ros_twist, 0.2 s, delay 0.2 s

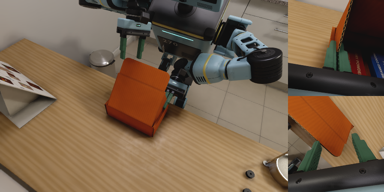R 532 -65 1070, 45 12 -89, 80 -50 33, 61. L 557 102 897, 97 -1 -23, -1 -100 -1, 2. Base. Camera 965 204 1474, -56 -27 -78, -47 88 4

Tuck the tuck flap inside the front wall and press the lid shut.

right_twist: {linear: {x: 0.065, y: 0.071, z: 0.002}, angular: {x: -0.37, y: 0.24, z: 0.58}}
right_gripper: {position: 0.073}
left_twist: {linear: {x: 0.000, y: 0.000, z: 0.000}, angular: {x: 0.00, y: 0.00, z: 0.00}}
left_gripper: {position: 0.000}
cmd_vel: {linear: {x: 0.000, y: 0.000}, angular: {z: 0.00}}
